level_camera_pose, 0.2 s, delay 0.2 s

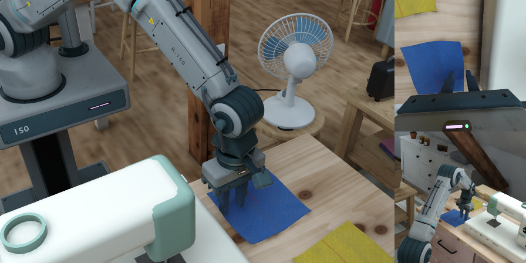R 64 625 553, 1 100 0, -85 1 -53, 27. Camera 1428, 0 62 78, 100 1 0
R516656388501600500415501447027

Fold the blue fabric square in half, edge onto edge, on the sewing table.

R515664389
